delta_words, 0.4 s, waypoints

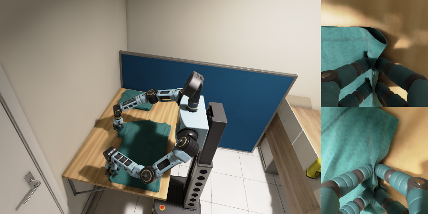R -270 1235 1205, -1 100 2, -93 -1 -37, 0, tips 19 -8 131, 19 8 132, -19 6 132, -19 -9 132. L -238 1240 778, 0 100 0, -98 1 19, 0, tips 19 6 132, 19 -10 132, -19 -10 132, -19 7 133. Base. Camera 1259, 5 62 78, 100 -8 0

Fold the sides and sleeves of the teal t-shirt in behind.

R right 14 up 34 near 2 tipaway 3 cw 1 tipleft 2 open 1t500531479i500456462m500457462r500542465 L right 7 up 13 near 1 tipaway 0t500468477i500543465m500543464r500457461 B500500500
